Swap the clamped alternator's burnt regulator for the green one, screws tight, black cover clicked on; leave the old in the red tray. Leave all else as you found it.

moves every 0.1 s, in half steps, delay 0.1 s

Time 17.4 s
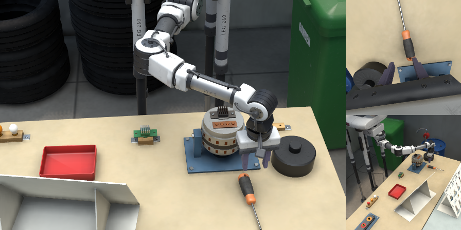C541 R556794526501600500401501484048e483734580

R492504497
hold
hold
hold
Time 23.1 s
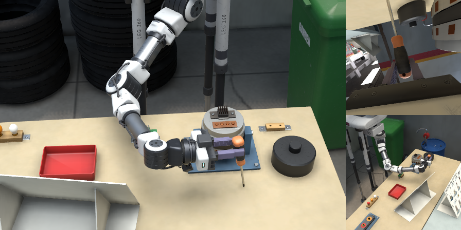C541 R547771525598507517483500599033e460780600

R496514497495500534500
R502514498494500540500
R502514498492500539500e481440489
R502514498492500539500
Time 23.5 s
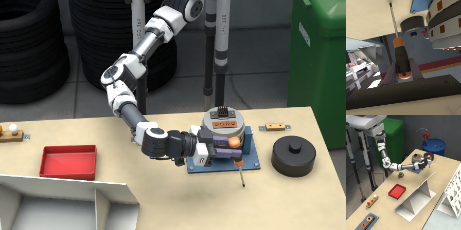C541 R545772524594529516483500599032e457772598

R502514500494500540500
R502514500493500541506
R502514500494500540500
R502514500494500540500e502434486
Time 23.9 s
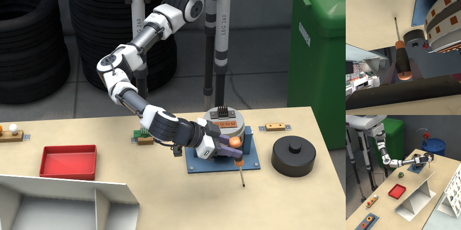C541 R545773524583553514483500598032e455760596

R502514498494500540500e506430485
R500516498495500542500
R502516500493500541500
R502516500494500540500
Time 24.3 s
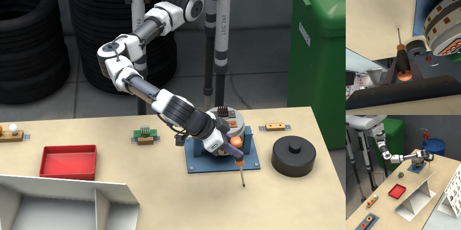C541 R545773524567573511483500599031e456747593

R500516500494500540500
R498516500493500541500e527440486
R500516500495500542500e533442485
R500516500496500540500e534444487
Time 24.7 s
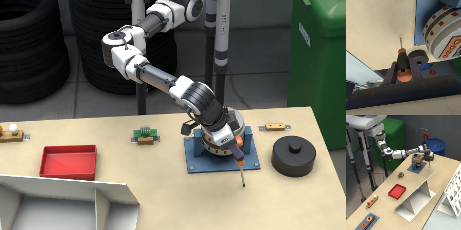C541 R545774524546589507483501599032e460735590

R502516500496500540500
R510516502495500542500
R522514503495500542500
R533514507496500540500
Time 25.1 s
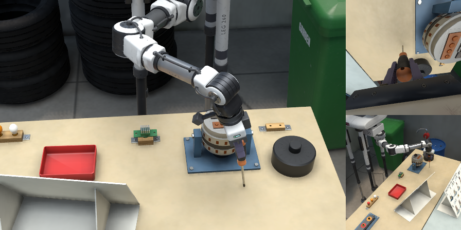C541 R546774524521598503483500599032e468725587

R539514508496500538500
R528514504498498526500
hold
hold
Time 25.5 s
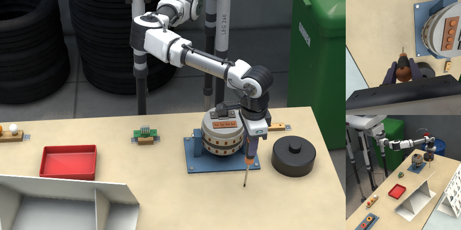C541 R553774525500600499483501598032e481718584

hold
R498514500500500502490
hold
hold
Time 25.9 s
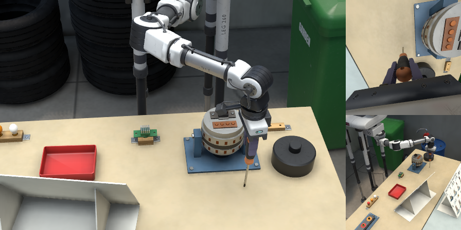C541 R552774525501600499483501598031e481718584

hold
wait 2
R498508500e502494500
R498498500e502490502
R498488500e504490503
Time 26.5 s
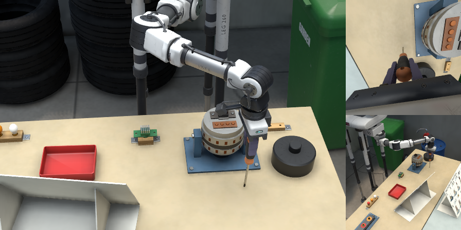C541 R552773525501600499483501598031e482717584

R498476502502504502500e506488503
R497462506500520500500e501478506
R496456512500542500500e496470512
R495450521500570500500e490474513
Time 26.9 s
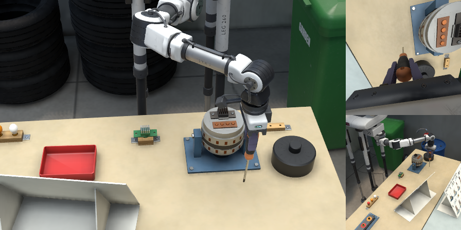C541 R552768526500600500493500600031e482714585

R494442527502592500500e488476514
R493438531502606500500e486480514
R491436531502610500500e485478516
R491436533502610500500e486482514
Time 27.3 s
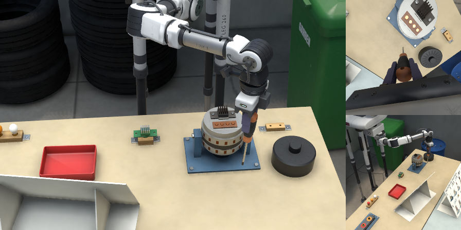C541 R550756532500600500557500582031e480709587

R491436531500610500500e487476516
R493438531500610500500e491468521
R493438533502612500500e493472519
R492440535502612498500e490482515
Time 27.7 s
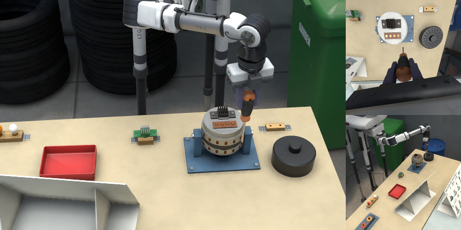C541 R549742538500600499599500517031e477704591

R490448539502610500500e485482516
R489458545502610500500e481482519
R486468552500612500500e474482524
R484480560500612500500e466494523
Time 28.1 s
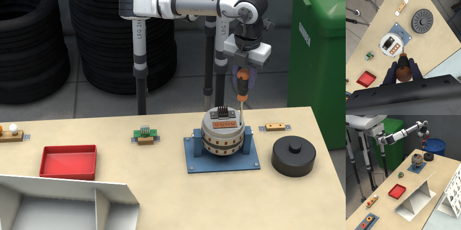C541 R547732547500600500581500441031e474699595

R484490562500608500500e464494525
R487496559502598500500e467500519
R488500551502584500500e470494524
R490510535502554498500
